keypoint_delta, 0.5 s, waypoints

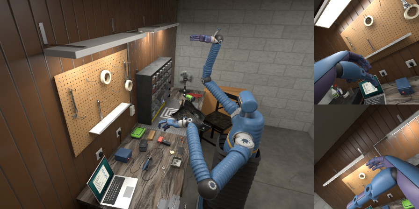R 355 217 1643, -63 5 -78, -78 -11 62, 116, tips 15 -27 139, 23 111 142, 6 111 142, -11 112 137. L 54 854 1219, -62 74 26, 78 63 6, 39, tips 15 -14 145, 24 -69 142, 6 -69 142, -8 -32 71. Camera 1331, 0 46 89, 100 -1 0

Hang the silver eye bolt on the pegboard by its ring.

R500500500500500500500500500 L490678520554527456537544495t500500500i500500500m500500500r500500500
